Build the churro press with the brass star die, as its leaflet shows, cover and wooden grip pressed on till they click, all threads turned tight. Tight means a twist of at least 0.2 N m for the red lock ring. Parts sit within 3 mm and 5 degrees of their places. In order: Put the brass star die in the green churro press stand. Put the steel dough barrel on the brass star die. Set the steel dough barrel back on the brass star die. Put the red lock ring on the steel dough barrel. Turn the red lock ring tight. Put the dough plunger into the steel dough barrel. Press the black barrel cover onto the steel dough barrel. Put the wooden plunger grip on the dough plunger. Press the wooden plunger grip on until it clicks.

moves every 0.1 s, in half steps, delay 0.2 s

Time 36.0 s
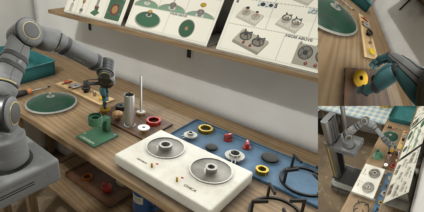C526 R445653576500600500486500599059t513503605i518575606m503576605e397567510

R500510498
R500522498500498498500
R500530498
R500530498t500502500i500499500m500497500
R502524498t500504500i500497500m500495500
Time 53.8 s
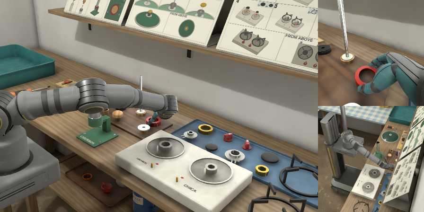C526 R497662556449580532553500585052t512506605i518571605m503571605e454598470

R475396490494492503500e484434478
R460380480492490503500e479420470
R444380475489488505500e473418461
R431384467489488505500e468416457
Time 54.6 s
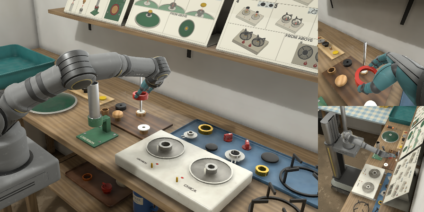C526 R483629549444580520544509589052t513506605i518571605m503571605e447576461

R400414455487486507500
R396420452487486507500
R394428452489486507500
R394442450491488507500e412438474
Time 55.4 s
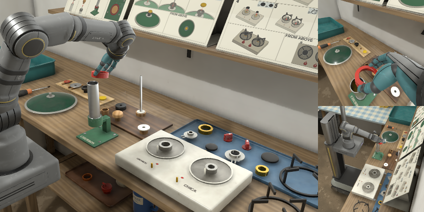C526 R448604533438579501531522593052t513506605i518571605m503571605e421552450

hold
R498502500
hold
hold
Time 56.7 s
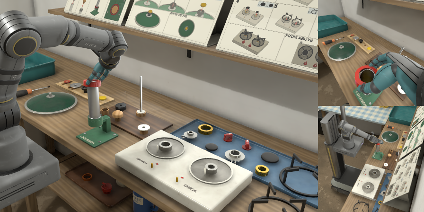C526 R443611530439579501528521594052t513506605i518571605m504571605e418550447

R501508494531500493500
R500510496527500492500
R500514500518500496500
R502522504
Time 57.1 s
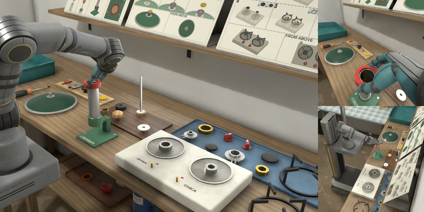C526 R443612529442581513529505596052t514506605i518571605m504571605e417552440

R502534504502502500500
R502562504498506502500
R502594504496508504500
R502616504496510504500i498470493m500489498
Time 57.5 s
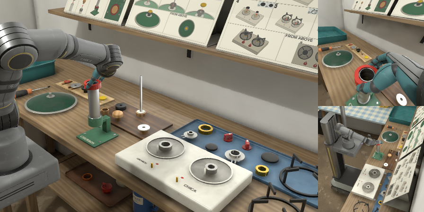C526 R443614530444580519530498596052t517505605i519570605m504570605e419554437

R502616500498510502500t501536485i499472491m500482495
R502606498498510498500m500481495
R506588499498508498500t497533486m500480494
R504570500t497536484m500485496
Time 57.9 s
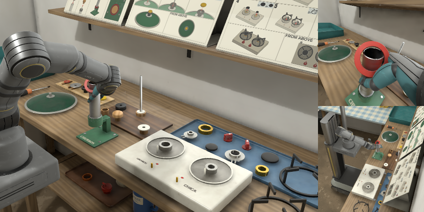C526 R443631531443579522534499594030t520519603i519562605m504563604e426559436

R498550502
R498532500
hold
R500516502
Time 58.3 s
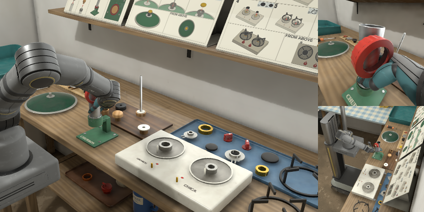C526 R444641530444579524537498593030t523518604i518562605m503561604e432565435

hold
hold
hold
hold
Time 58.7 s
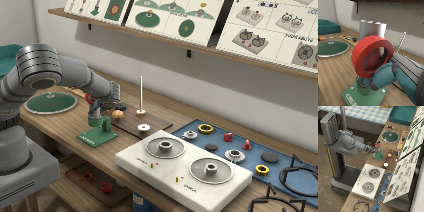C526 R444642530444579524537498593030t523519604i518562605m503561604e433565435

hold
hold
hold
R502504500
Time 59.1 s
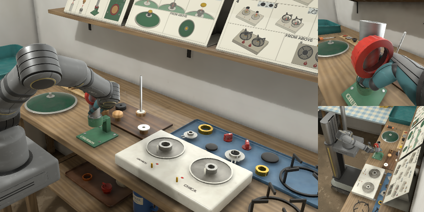C526 R444642530444579524537498593030t523518604i518562605m503561604e433565435

R502496500498500502500
R504488500499500510500e495494508
R504480500498500520500e501496510
R506474501497500532500e509502513
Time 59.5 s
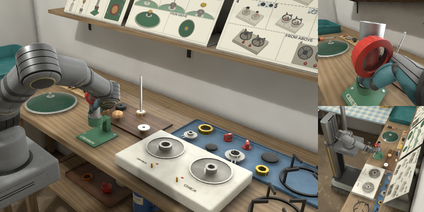C526 R444641530443579524537499593030t523519604i517562605m503561604e432565435

R506472501496500540500e517508512
R506474501498500542500
R506476501498500540500
R504482500499500528500
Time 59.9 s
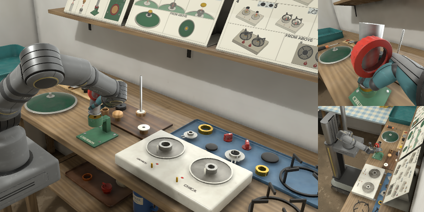C526 R444637530430567523536507593030t522518604i517562605m502560604e434566437

R502492500499500514500
hold
hold
hold
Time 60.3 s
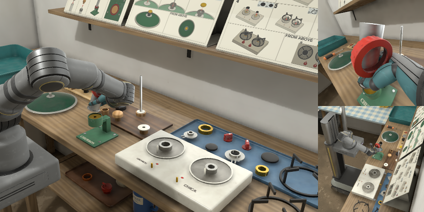C526 R444634530420556522535512593030t522518604i517562605m502560604e437568438

R506498501496494498500
R510498503494488495500
R518498506489478493500
R521500510485472491500
R525500510481466490500
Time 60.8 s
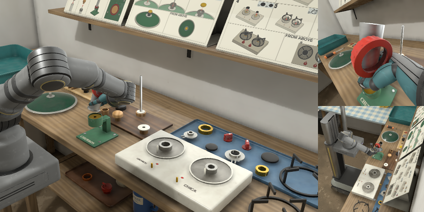C526 R445634530420557519532514594030t522518604i517562605m502560604e437568439

R527500513479462488500
R529498511479460488500
R529498513479460486500
R527498511477460488500
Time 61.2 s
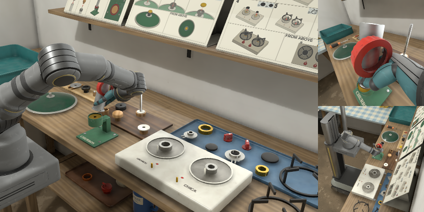C526 R448634531421562498515522596030t522518604i517562605m502560604e441569449

R525500512477460488500
R525500510477460488500e518538570
R525500510479460486500e518544564
R527500511479460486500e516550568
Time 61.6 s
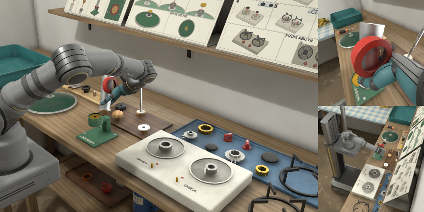C526 R454634532430565471494535594030t522518604i517562605m502561604e445573461

R529502511479462486500
R537508513482466478500
R545512516485474470500e494530562
R555516517490482461500
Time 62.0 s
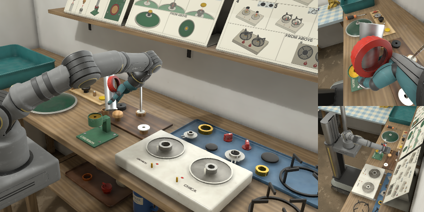C526 R459635533444565448476547585030t522518604i517562605m502561605e448581473

R559520518494490455500
R563522518498492454500e492504521
R563524518498494452500t498537484e495504516
R562526520500494452500e497506512
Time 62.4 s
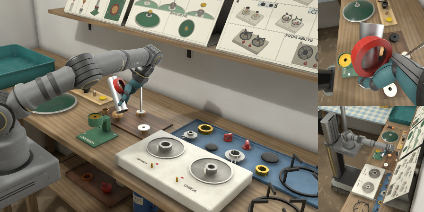C526 R468638535465569436477559577030t522518604i517562605m502561605e446585483

R562526520500496452500e497504510
R562526520502496452500
R562526520506496452500
R562528520510496453500e503496490
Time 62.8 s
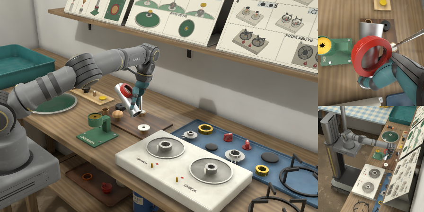C526 R479643538487574434492565575030t522518604i517562605m502560604e446586485

R560530520514496453500e508498483
R560532520516498455500
R558532521516498455500
R560532522518496455500e509504485
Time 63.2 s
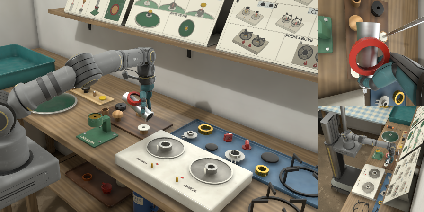C526 R491648541509577436509563577030t523519604i517562605m502560604e446586485

R558532521518496455500e509506487
R556532519518496457500e511512487
R551530517516498461500e509516493
R539524514513498469500
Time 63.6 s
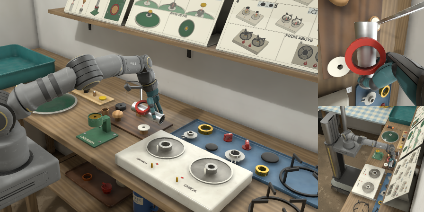C526 R502654545531576443523552582030t523519604i517562605m502560604e447587483

R527516511510498479500
hold
R506502503503498494500
hold
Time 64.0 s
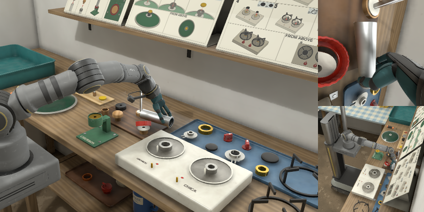C526 R510659548546572448532541586030t523518604i517562605m502560604e448589483

hold
hold
R498488498505500509500
R494478495509500515500
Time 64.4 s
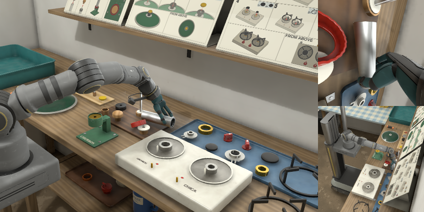C526 R511659548549571449532539586030t523518604i517562605m502560604e448589483

R487464491514502525500
R475454488517502534500
R459450482520504540500
R446450479520506542500
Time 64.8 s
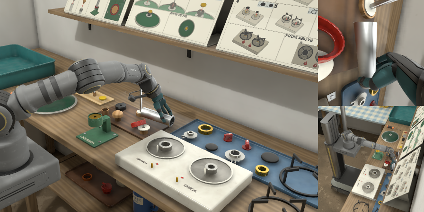C526 R510657548543576452530538588030t523518604i517562605m502560604e448588480

R436454476520508544500
R432456474520510544500
R430456473520510544500t495537484
R430458473520508544500
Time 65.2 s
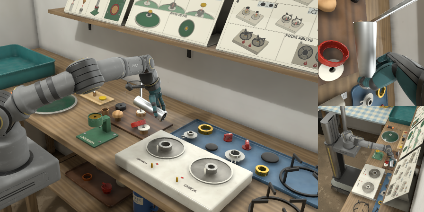C526 R501649545523589461524533591030t523518604i517562605m502560604e450584471

R428458473520508546500
R430460473520508546500
R428466473520508546500
R424472473520508546500
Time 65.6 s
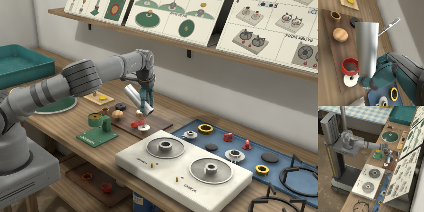C526 R488642541498596473521527594030t522518604i517562605m502560604e450582460

R420478474520508546500
R418482474520508544500
R416486474520508544500e492514437
R416488474520508544500e486510436
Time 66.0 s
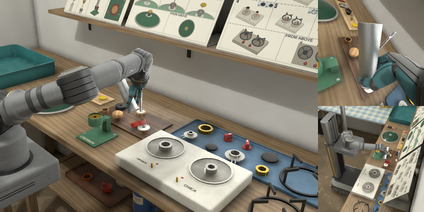C526 R474637537472595485520521596030t522518604i517562605m502560605e449583449

R416490474520506546500e482506438
R416492474520506546500e481512440
R422500477520506544500e483512448
R428510479518506542500e484514454
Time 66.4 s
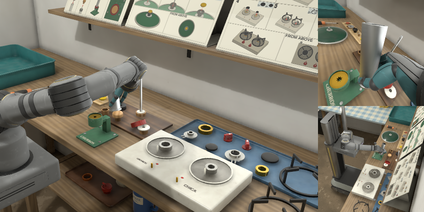C526 R459635534449586498520514597030t521518604i517562605m502561605e447585438

R445518485515506534500e489514467
R463522489512504525500e494516477
R480516494507502515500e497510488
Rt499537484e500508496
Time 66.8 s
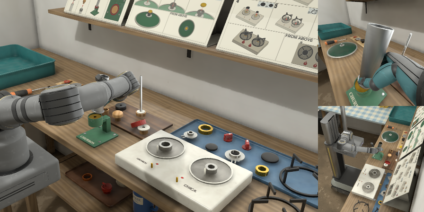C526 R446636530430571509520507598030t520518604i517562605m502561605e444587430

hold
hold
hold
R500500500501500494500
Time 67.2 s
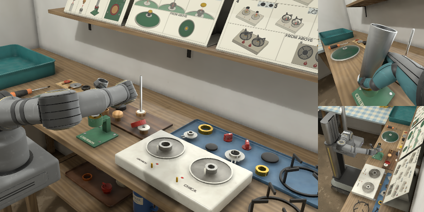C526 R443638530426566512521506598030t520518604i517562605m502561605e444589428

R500502502501500488500
R498502502502500482500
R498504504502500482500t500537484
R502504502501500486500
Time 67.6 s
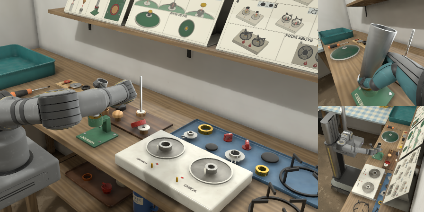C526 R443638530428568512521505598030t520518604i517562605m502561605e443588428

R508506503
R510504501503502494500
R508504501503502492500
R502502500503500484500
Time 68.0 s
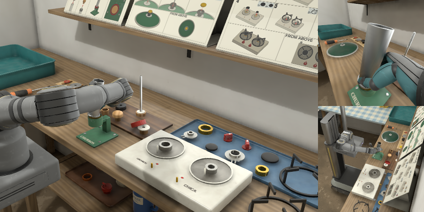C526 R443639530434574513521503598030t521518604i517562605m502561605e443586428

R496500500502500478500
R494500499502500474500
R492500499502500474500
R494502499504500480500
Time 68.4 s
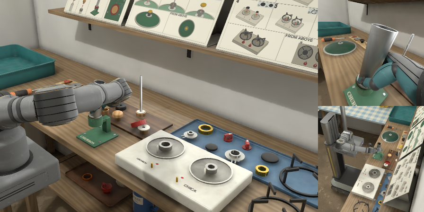C526 R444640530440579514522499598030t522518604i517562605m502560605e442585427

R494502499503500488500
R496502500501500494500
hold
hold
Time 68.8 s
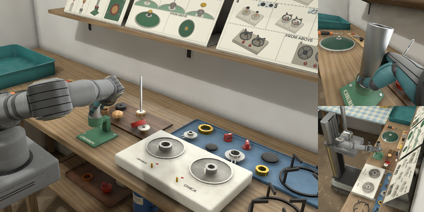C526 R443641530450585516522495597030t522518604i517562605m502560605e439581426

hold
Rt499520495i500485497m501493498
Rt499500500i500499500m500499500
Rt500499500i500501500m500501500
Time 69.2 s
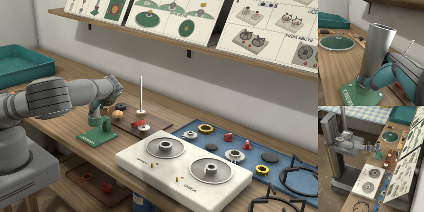C526 R443641530451586515522495597030t522518604i517562605m502560605e439581426

Rt500499500i500502500m500502500
Rt500499500i500502500m500502500
Rt500499500i500502500m500503500
Rt497492500i500508500m500508500
Rt494488500i500513500m501513500
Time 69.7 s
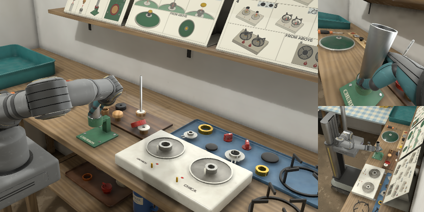C526 R443641530451586515522495598036t522515604i517564605m502563605e439581426

R506498499t493490500i501509500m501509500
R522492496t494495500i501503500
R543486492t496497500i501501500m501502500
R559476489502504502500t498493500i500506500m500507500
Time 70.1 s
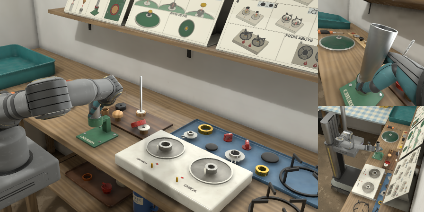C526 R443641530451586515522495598057t517505605i517575606m503574606e439581426

R569470490502510504500m500507500
R576462499503520508500
R581464510505530513500
R582480524507538515500
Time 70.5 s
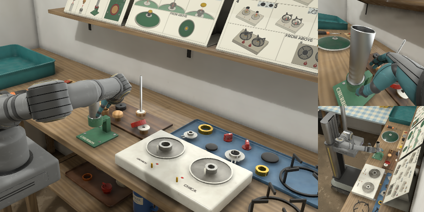C526 R452638528451585517524495597069t513498605i518580606m503580606e439582426

R579500531506544517500
R573520539506546517500
R567534540508546517500
R558546542508544517500
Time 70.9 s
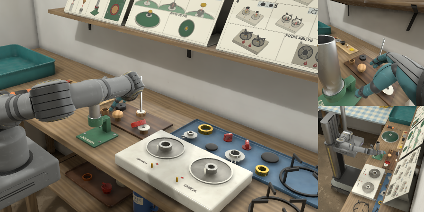C526 R465633532448580530543494590072t513497604i518581606m503582605e441583428

R552556541508544517500
R546566540506544517500
R537572536507542515500
R526568526505534511500
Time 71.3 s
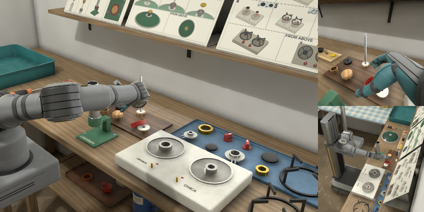C526 R477640539450573547566496575072t513497604i518581606m503582605e445586432

R515556515503524506500
R507534507
R502516502
hold
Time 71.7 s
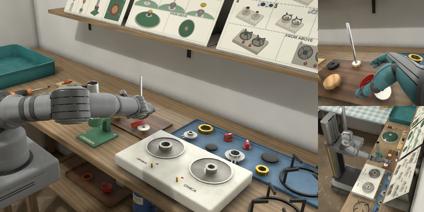C526 R482651544456568559580500560072t513497604i518581606m503582605e448590436

hold
hold
R500516500500502502500
R498530500t500503500i500498500m500498500
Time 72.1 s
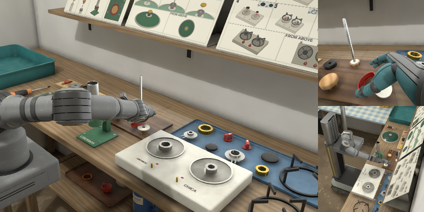C526 R482653544457567560581500558072t513497604i518581606m503582605e449591437

R498538500t500505500i500496500m500495500
R500532500t500505500
R500520500t499505500i500496500m500495500
Rt499505500i500496500m500495500
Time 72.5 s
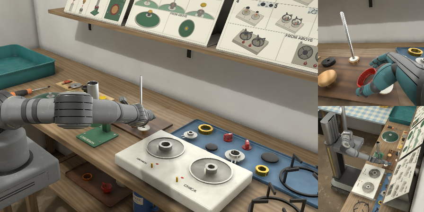C526 R482658544457567560582501558065t513501605i518578606m503579605e449594437

Rt500505500m500495500
Rt500504500i500496500m500495500
Rt500499500m500501500
Rt500505500i500499500m500499500
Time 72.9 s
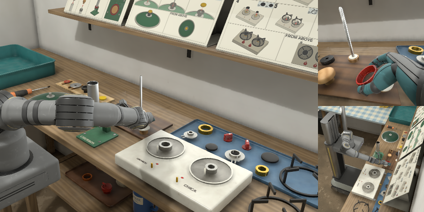C526 R482660544457567560582501558057t513505605i518575606m503574606e450596437

Rt501518499i500492500m500495499
R500496500t502529496i500485499m500490498
R500482500t502531494i500481498m500488498
R500466500498500498500t502531494i499479498m500487498
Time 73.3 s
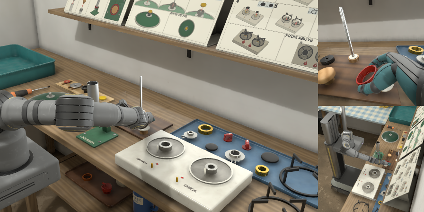C526 R482660544457567560582501558054t513507605i518574606m503574605e450595437

R504460504493496493500
R509464507485494485500
R515476511478490478500
R517484514472488473500
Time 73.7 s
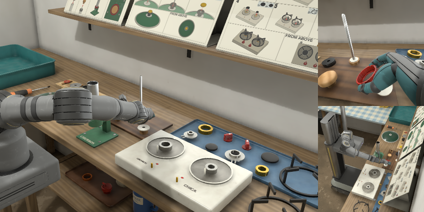C526 R482655544458569558581500559053t513507605i517573606m503573605e449591438

R517488516469488471500
R516490518469488469500
R516490518469488469500
R517490516469488469500
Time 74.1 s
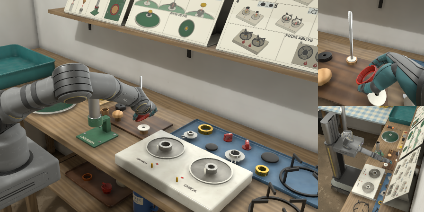C526 R485653546466584543577498564053t513507605i517573606m503573605e447580447

R517490516469488469500
R517490516467488469500
R517492516467488469500
R517492516469488469500t501531493m501488498e472476564
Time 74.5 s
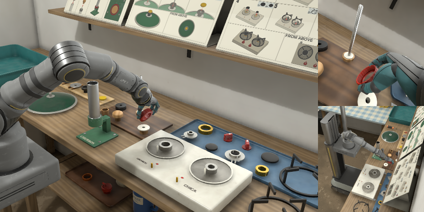C526 R489652548480595524571497570053t513507605i517573606m503573605e443570459

R517492516469486467500e475484554
R515494513471484467500e479490548
R513496513473482465500e480492542
R511502513477480466500e487498533
